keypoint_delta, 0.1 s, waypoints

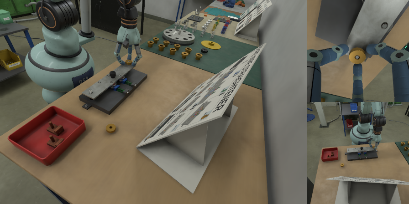R -69 358 633, 0 100 0, -86 0 51, 37, tips 0 -27 146, 23 13 146, -23 13 146. Base. Camera 423, 8 68 73, 99 -12 0

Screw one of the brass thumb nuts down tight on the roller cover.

R500500500495499502504499497t500505500i496498500m504498500 B499500500
